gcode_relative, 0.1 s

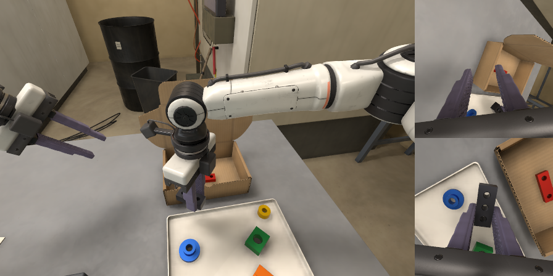R 427 -34 113, -2 -1 -100, 81 -58 -1, 28. L 562 199 207, 25 -56 -79, 49 -63 60, 40. Base. Head -10 40. Camera 154 -15 535, 76 -13 -64, -17 -98 0

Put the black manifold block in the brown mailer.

T1 G91 G1 X29.2 Y5.6 Z-0.1 A0.0 B-0.3 C0.6 S0.3
